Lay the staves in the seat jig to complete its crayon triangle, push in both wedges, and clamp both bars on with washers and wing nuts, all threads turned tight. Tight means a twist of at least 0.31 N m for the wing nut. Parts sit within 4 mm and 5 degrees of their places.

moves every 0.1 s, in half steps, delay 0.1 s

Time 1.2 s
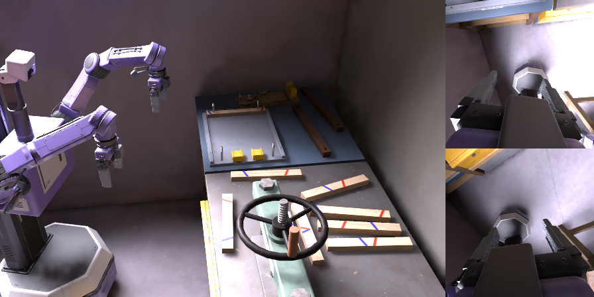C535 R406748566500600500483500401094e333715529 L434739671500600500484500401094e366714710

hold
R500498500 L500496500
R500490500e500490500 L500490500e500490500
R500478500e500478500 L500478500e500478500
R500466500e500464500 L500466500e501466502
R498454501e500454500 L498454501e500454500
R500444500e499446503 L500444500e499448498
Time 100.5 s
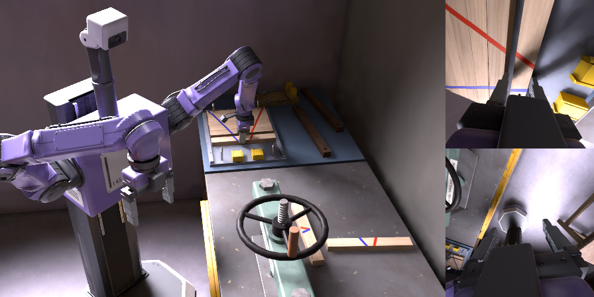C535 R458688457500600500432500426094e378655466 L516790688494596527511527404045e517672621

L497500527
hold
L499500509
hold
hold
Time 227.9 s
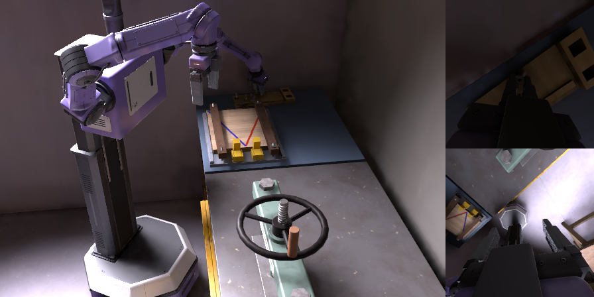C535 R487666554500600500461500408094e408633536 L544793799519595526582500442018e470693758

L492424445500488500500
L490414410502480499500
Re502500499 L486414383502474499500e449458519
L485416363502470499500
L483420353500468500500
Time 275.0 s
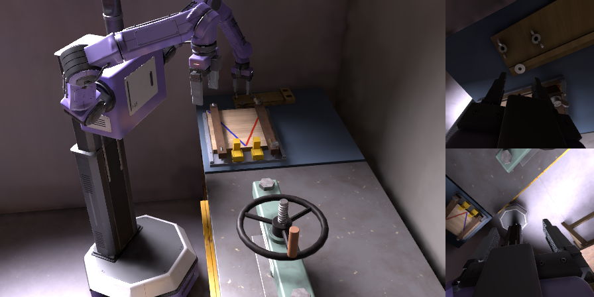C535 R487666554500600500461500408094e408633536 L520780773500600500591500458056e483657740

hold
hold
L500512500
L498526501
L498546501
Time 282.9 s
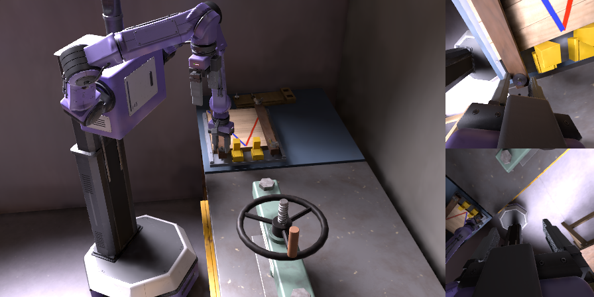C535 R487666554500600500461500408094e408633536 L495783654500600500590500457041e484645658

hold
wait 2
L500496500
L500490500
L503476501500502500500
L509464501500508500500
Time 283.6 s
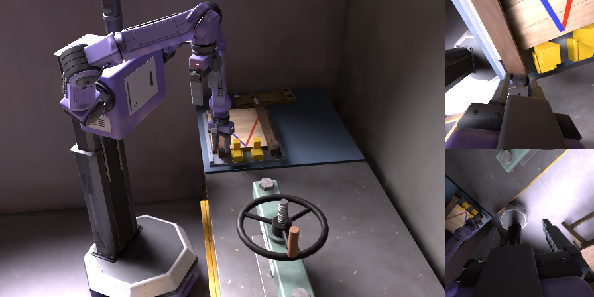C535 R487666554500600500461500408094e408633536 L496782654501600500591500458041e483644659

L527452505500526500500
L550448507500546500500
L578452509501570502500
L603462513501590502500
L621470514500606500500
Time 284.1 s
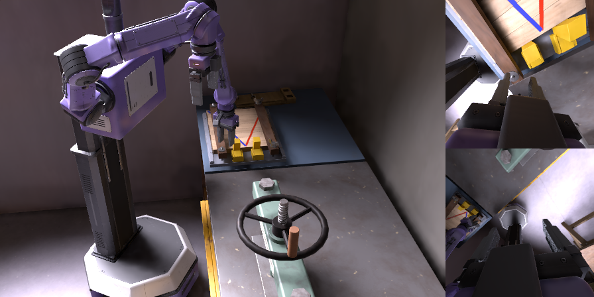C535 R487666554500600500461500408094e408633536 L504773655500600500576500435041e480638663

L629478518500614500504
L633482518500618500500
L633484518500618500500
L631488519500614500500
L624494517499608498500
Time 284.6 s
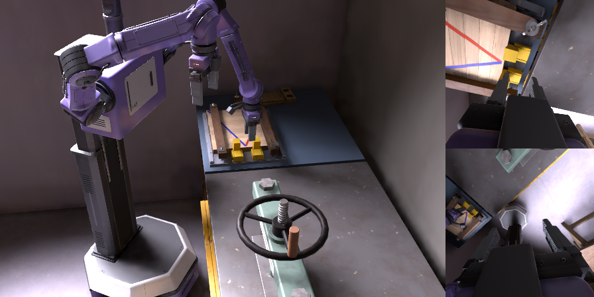C535 R487666554500600500461500408094e408633536 L527769657499600500514500401045e489641674

L604506516501592497500
L583514511501574497500
L554520507502550499500
L529522504500528500500
L513518501
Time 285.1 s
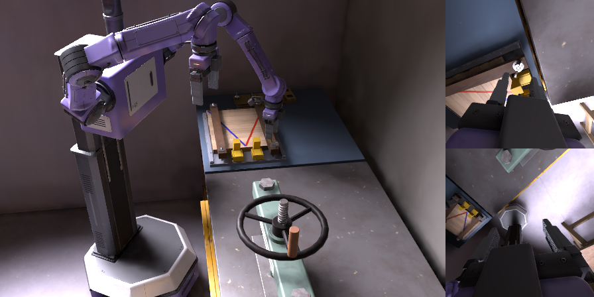C535 R487666554500600500461500408094e408633536 L548770661499600501452500412045e500652685

L504512500499504498500
hold
hold
hold
hold
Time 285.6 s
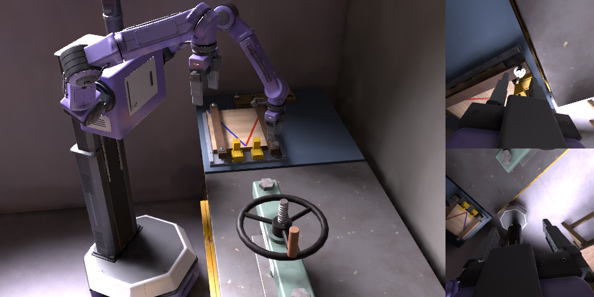C535 R487666554500600500461500408094e408633536 L549772661500600500449500414045e500654685

L500508500500508500500
L498518501500516500500
L498534501500522500500
L498544501498524501500
L500544500
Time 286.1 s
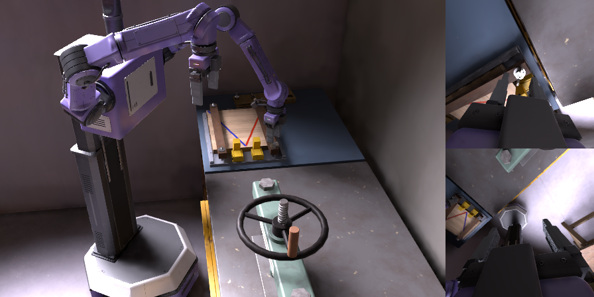C535 R487666554500600500461500408094e408633536 L549775661500600500442500418045e501655685

L500534500500510500500
L500520500
hold
hold
L500500500500500500460
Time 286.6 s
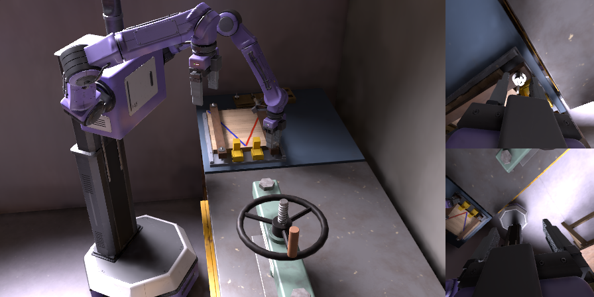C535 R487666554500600500461500408094e408633536 L549781661500600500437500422045e503660685

L500500500500500500460
L500500500500500500474
hold
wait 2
L499500498498528501500
L499500498498558501500e506508532
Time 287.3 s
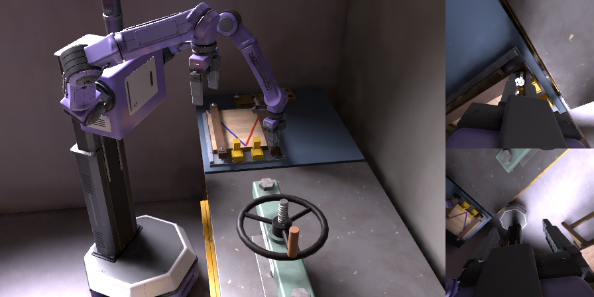C535 R487666554500600500461500408094e408633536 L549781661500600500436500423019e503660685

L499500498498594501500
L499500498498616501500
L499500498498630501500
L497500499498636501500
L497500499498638501500
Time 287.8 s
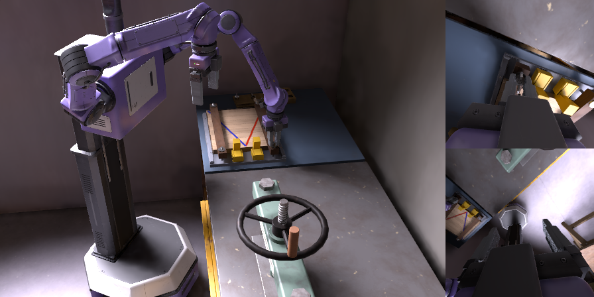C535 R487666554500600500461500408094e408633536 L549781661500600500402500479019e504662692

L497500499498640501500
L497500499498640501500
L497500499500638500500e505532552
L497500499500624500500
L497500499501610502500
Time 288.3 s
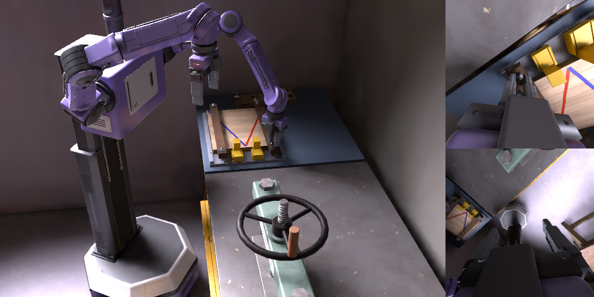C535 R487666554500600500461500408094e408633536 L549781661501600500431500573019e506668703

L496500500499598503500
L496500500499592503500
L496500500501574502500
L498500501500556500500
L498500501500540500500
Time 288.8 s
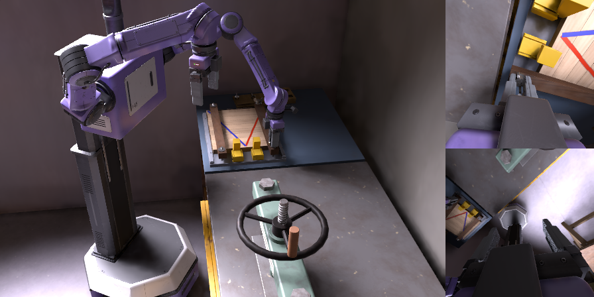C535 R487666554500600500461500408094e408633536 L549781661500600500479500598019e506671707

L500500500500534500500
L500500500500534500500
L500500500500534500500
L500500500500532500500
L500500500500532500500
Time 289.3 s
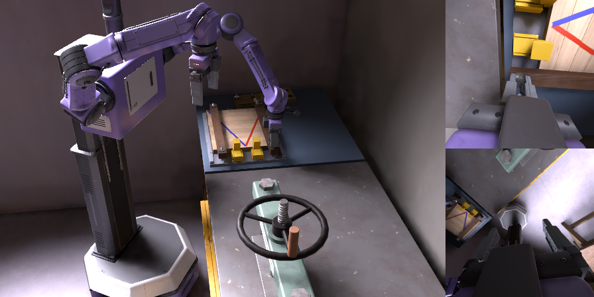C535 R487666554500600500461500408094e408633536 L549781661500600500501500600018e506672709

L500500500500534500500
L500500500500534500500
L500500500500534500500e499512513
L500500500500534500500
L500500500500534500500
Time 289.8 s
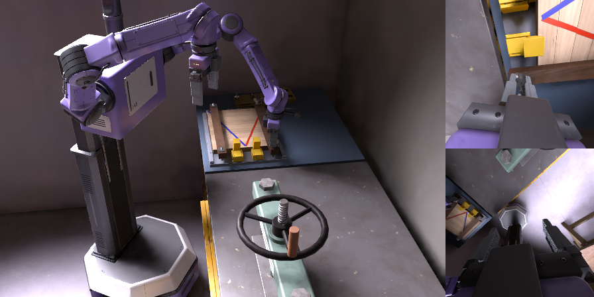C535 R487666554500600500461500408094e408633536 L549781661500600500520500598018e506674710

L500500500500534500500
L500500500500534500500
L500500500500534500500
L500500500500534500500
L500500500500534500500
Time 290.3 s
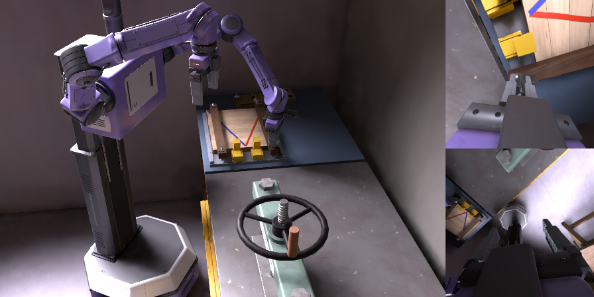C535 R487666554500600500461500408094e408633536 L549781661500600500539500592018e506675712

L500500500500536500500
L500500500500492500500
L500500500500484500500
hold
hold
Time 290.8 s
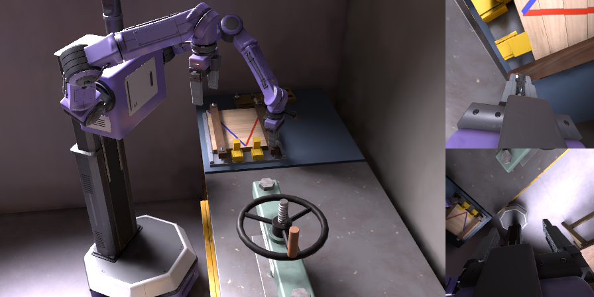C535 R487666554500600500461500408094e408633536 L549781661500600500545500589018e506675712

hold
L500500500500492500525
hold
hold
hold
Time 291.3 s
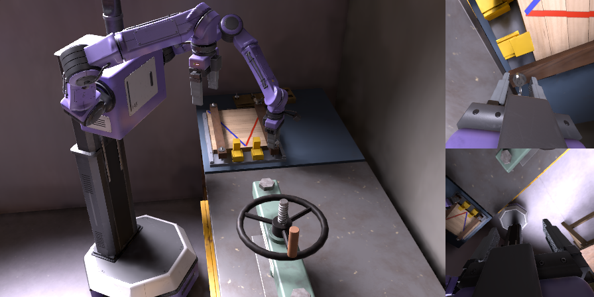C535 R487666554500600500461500408094e408633536 L549781661500600500542500591043e506675712

hold
L500500500500500500500
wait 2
L500496500
L500490500
L499476503500496500500
L498462507500490500500
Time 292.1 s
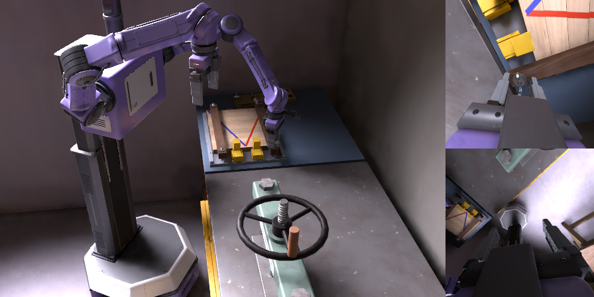C535 R487666554500600500461500408094e408633536 L549781661500600500542500591043e506675712

L497448520500476500500
L496440534501456502500
L494440553501432502500e472460549
L492444569501410504500
L491452583500396504500
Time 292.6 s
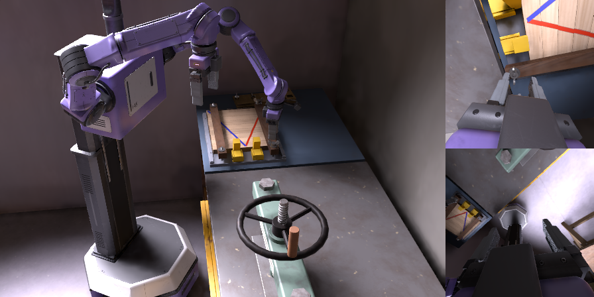C535 R487666554500600500461500408094e408633536 L548770667500600500516500599043e501667719

L488458588500386504503
L489462590500382504500
L489466590500382504500e453470556
L490468592500382504500
L490470592498382505500
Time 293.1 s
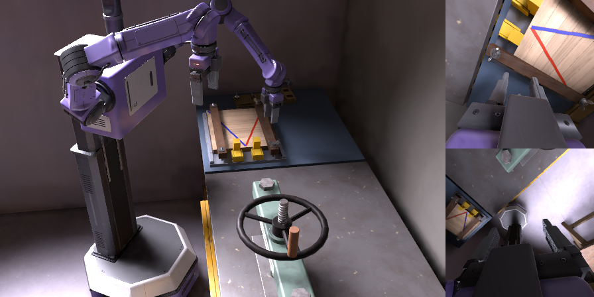C535 R487666554500600500461500408094e408633536 L546761684498600498441500581046e492660731

L490474592497380503500
L491476591497380503500
L491480591498380501500
L491482591498382501500e455466521
L492486593498382501500
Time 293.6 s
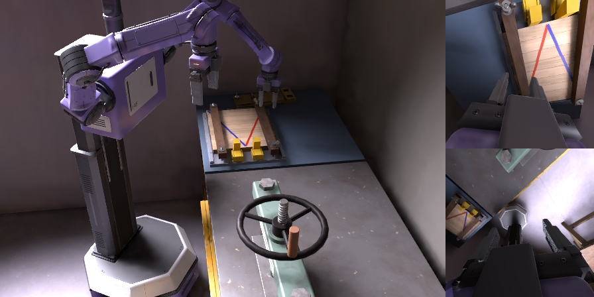C535 R487666554500600500461500408094e408633536 L544757702500600494401500511046e482654738

L492488593496382501500
L492494593498382501500e478448476
L492496593497382499500e491440452
L494500592499382498500
L495502594499382496500
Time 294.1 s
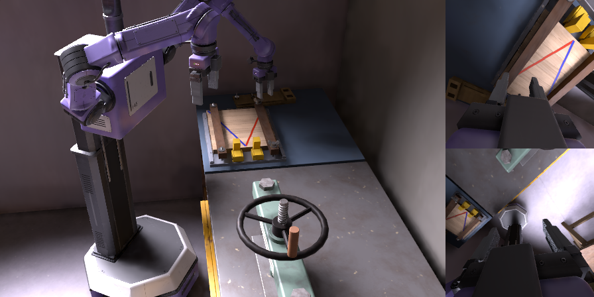C535 R487666555500600500461500408094e408633536 L543755719504600493419499441046e477646736

L495506594500382496500
L494512596500382496500
L492516597501382497500
L492520597501382497500
L491522595501382497500
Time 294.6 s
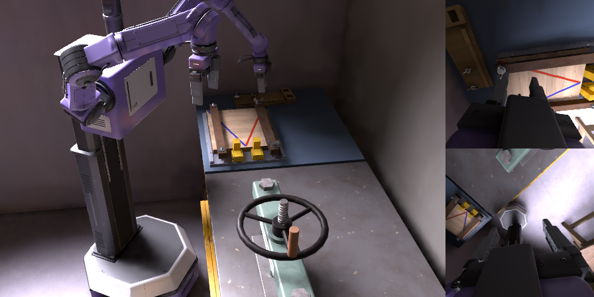C535 R487666554500600500461500408094e408633536 L541757738511599499489500401046e479641729

L491524595501382497500
L489528596503382497500
L489530596503382497500
L487534595505382496500
L488536594505382496500
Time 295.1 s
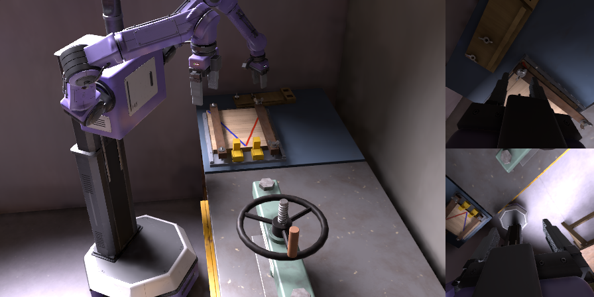C535 R487666554500600500461500408094e408633536 L539762757509599508566500425046e486645724

L486540593504382499500
L486544593504384499500
L485548591504386499500
L486554587504390500500
L487554573504406500500
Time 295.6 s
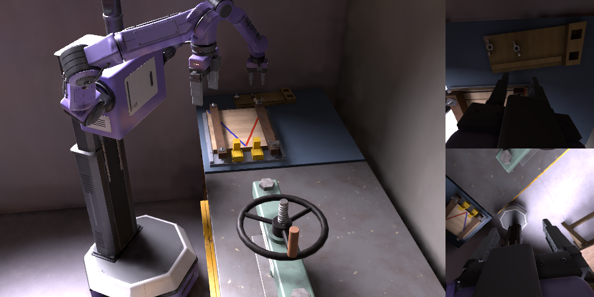C535 R487666554500600500461500408094e408633536 L537771778499599515600500505046e497662724

L490552559504424500500
L493542539502450499500
L498532522502470499500
L497520510
L499512503
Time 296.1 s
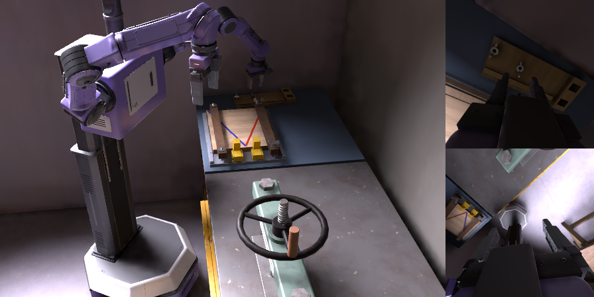C535 R487666554500600500461500408094e408633536 L535780788492599515588501547046e499675727

hold
hold
hold
L499512503
L498526505
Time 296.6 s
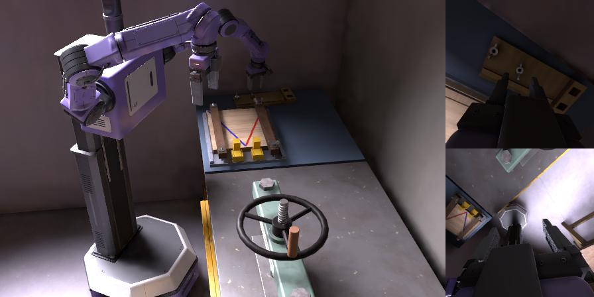C535 R487666554500600500461500408094e408633536 L535781788491598515588500548046e500675727

L496546508
L496562508
L496566508
L496562506499498498500
L497544503
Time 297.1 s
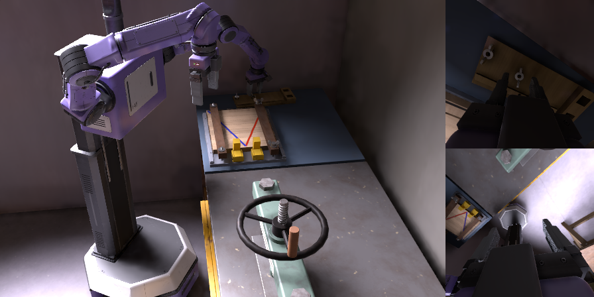C535 R487666554500600500461500408094e408633536 L534793789491598515588500548046e499685730

L498528501
hold
L500506500
hold
L500500500500500500460
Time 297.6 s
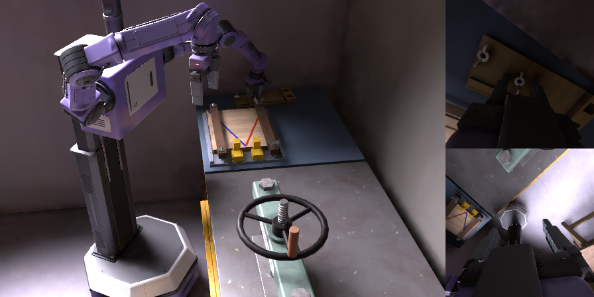C535 R487666554500600500461500408094e408633536 L534796789492599515588500548046e499688730

L500500500500500500460
L500500500500500500469
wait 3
L499496498
L499488498
L497474497
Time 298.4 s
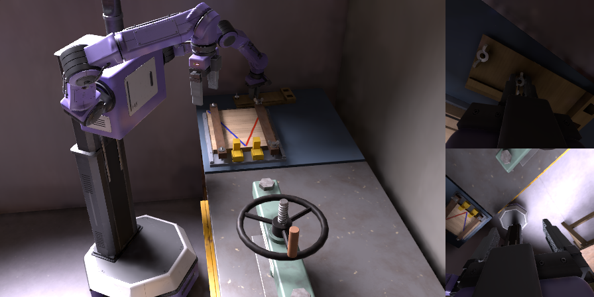C535 R487666554500600500461500408094e408633536 L534796789492599515587500548019e499688730

L491458493
L476442477
L457428459501498502500
L430424434501494502500
L408424415501492502500
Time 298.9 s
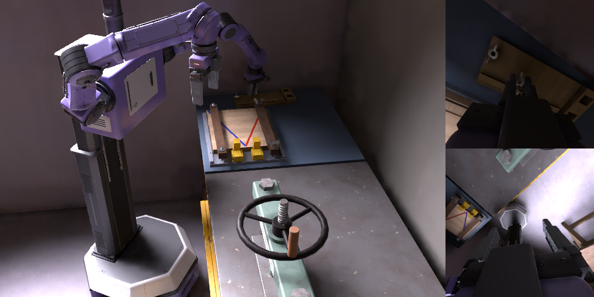C535 R487666554500600500461500408094e408633536 L530787785492599515587500549019e500672726

L390428400501490502500
L381432393501490502500
L377434390501490502500
L377436388499490503500
L379442389499490503500
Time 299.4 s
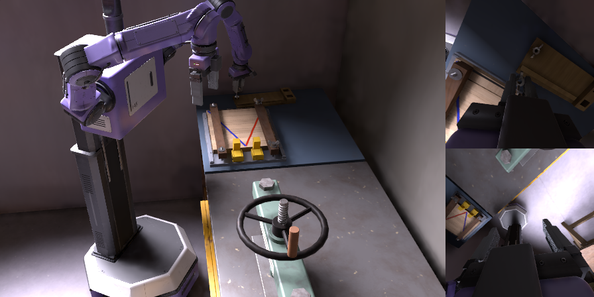C535 R487666554500600500461500408094e408633536 L509773765492598515584499554019e493647713

L384450392499490503500
L398466406499492503500
L418482424499494503500
L445500450
L468512471
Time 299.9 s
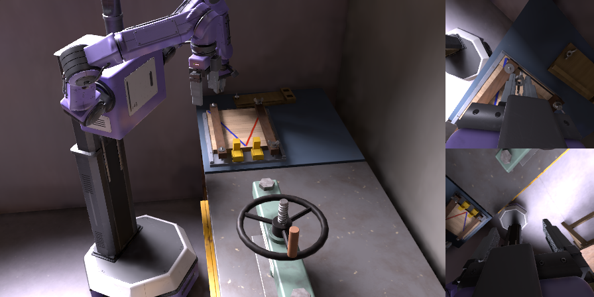C535 R487666554500600500461500408094e408633536 L488765746490598514581500559019e484634704

L486514486500498500500
L496512495
hold
hold
hold
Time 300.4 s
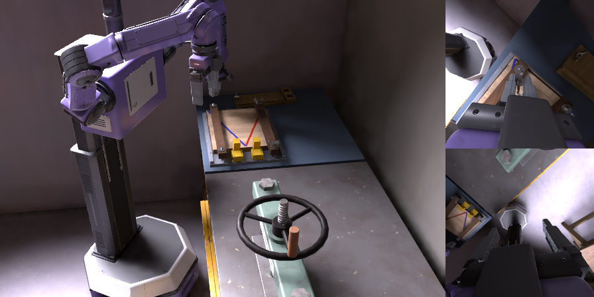C535 R487666554500600500461500408094e408633536 L486767744490598514580500560019e485635705

hold
L499506503
L497516503
L494530507498500501500
L492540507
L495546508
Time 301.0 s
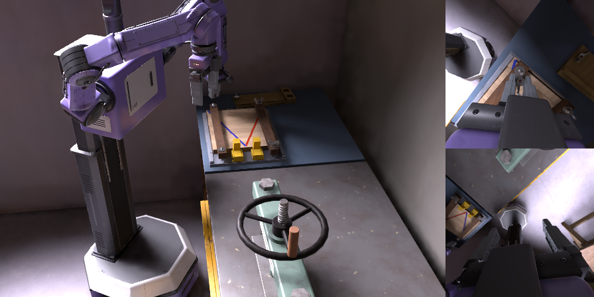C535 R487666554500600500461500408094e408633536 L485770744490598514580500560019e486636707

L496544506
L499536503
L498528501
L497522499
L499518498
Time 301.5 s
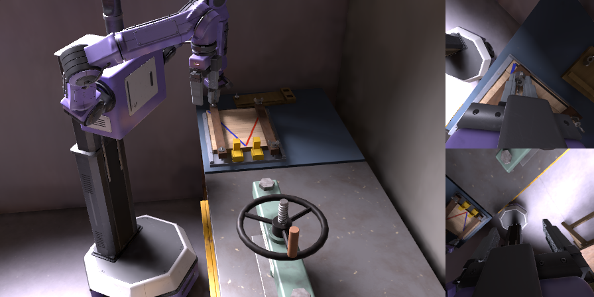C535 R487666554500600500461500408094e408633536 L485778745489599514580501560019e489642715

L500514500
L500516500
hold
hold
L498502501
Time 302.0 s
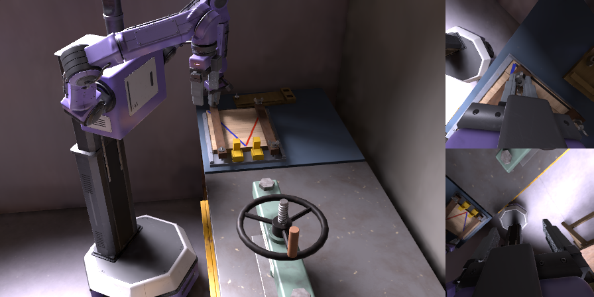C535 R487666554500600500461500408094e408633536 L485780745490599514580500560019e490645717

hold
hold
L498502501500524500500
L498502501500552500500
L498502501500588500500
L498502501500612500500
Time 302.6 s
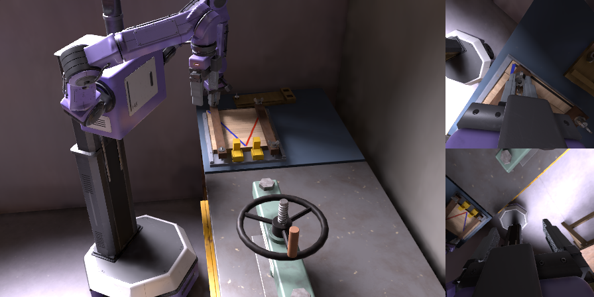C535 R487666554500600500461500408094e408633536 L485780745492599515589500547019e488644719

L498502501500626500500
L498502501500632500500
L498502501500634500500
L498502501500632500500e472500538
L500502500500620500500
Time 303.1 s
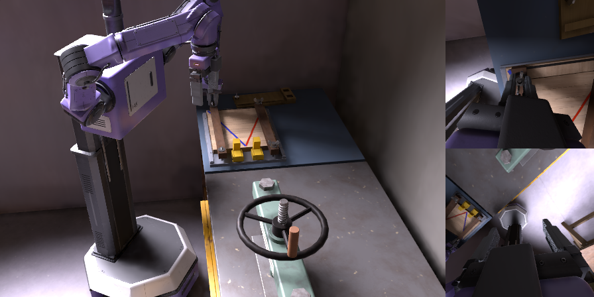C535 R487666554500600500461500408094e408633536 L485780745506599516593500463019e482643727

L500502500500600500500
L500502500500566500500
L498500501497534503528
L499494503487514516500
L497484503478504527500
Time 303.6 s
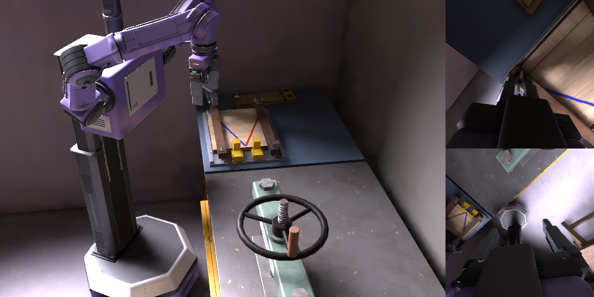C535 R487666554500600500461500408094e408633536 L484780745513599510560500420047e477642732

L491478504480502527500
L479480501487500518500
L455488494
L434496489
L438500495e489494500
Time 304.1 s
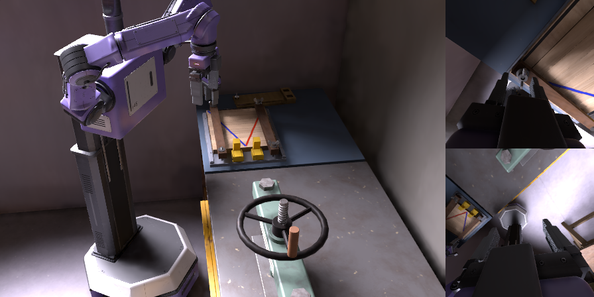C535 R487666555500600500461500408094e408633536 L482777745500600500559500420047e469640737

L457500510e494498502
L474500523e499500503
L483500528e499502503
L486502531e501504502
L505502541
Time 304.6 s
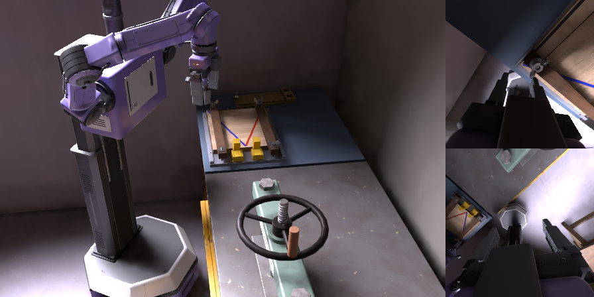C535 R487666554500600500461500408094e408633536 L473777747500600500560500420047e467639737

L531500559
L562500562
L587500549
L586500513
L569500472
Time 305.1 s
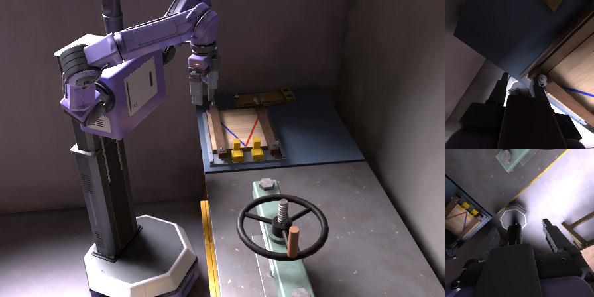C535 R487666554500600500461500408094e408633536 L481777757500600500559500420047e474642734

L528500438
L485500420
L445500427
L418500447
L413500486
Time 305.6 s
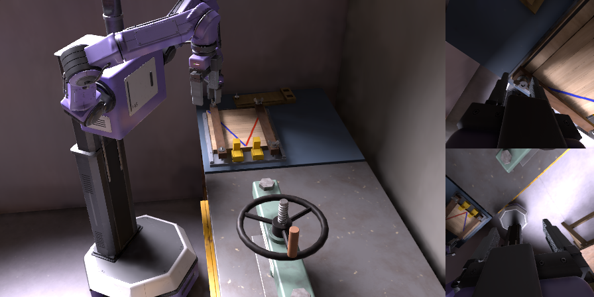C535 R487666554500600500461500408094e408633536 L483778746500600500560501420047e474640732

L431500526
L471502558
L514502578
L555502573
L582500554
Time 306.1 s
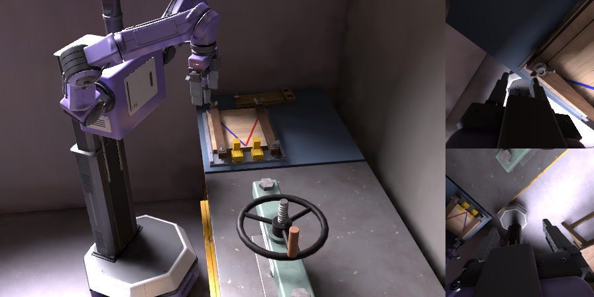C535 R487666554500600500461500408094e408633536 L474778751500600499559499420047e468640738

L585500515
L568500470
L528500438
L485500420
L445500427
